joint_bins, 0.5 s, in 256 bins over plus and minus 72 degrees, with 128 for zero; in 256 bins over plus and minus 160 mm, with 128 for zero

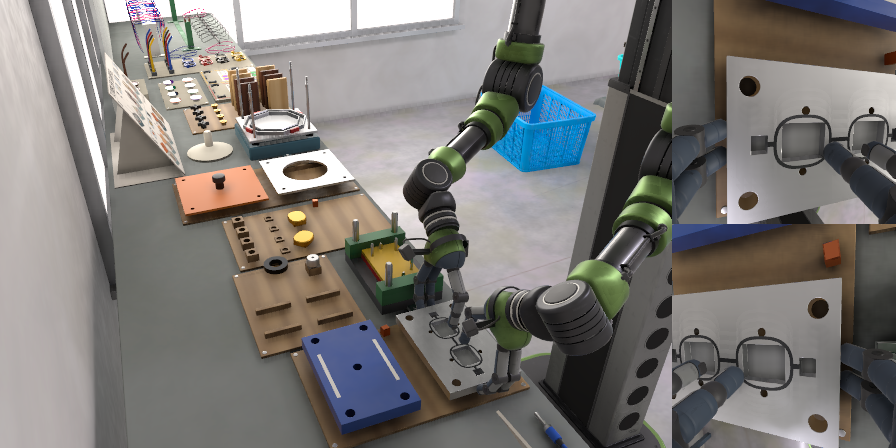R joints -31 2 77 60 -53 87, 448 118 45, 18 34 -92, 7 -94 -33, 72, tips 0 -40 145, 12 49 146, -12 49 146. L joints 26 -1 81 57 -101 59, 449 240 46, 19 -32 -93, -6 -95 32, 73, tips 0 40 145, 12 -50 146, -12 -50 146. Torso joints 784. Base. Camera 884 830 737, -28 -81 -52, -94 34 -3

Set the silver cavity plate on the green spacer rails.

128 126 134 125 126 133 122 128 128 128 128 119 127 128 120 128 128 127 134 129 125 132 121 128 128 128 128 137 127 128 137 127 128 128 128 128
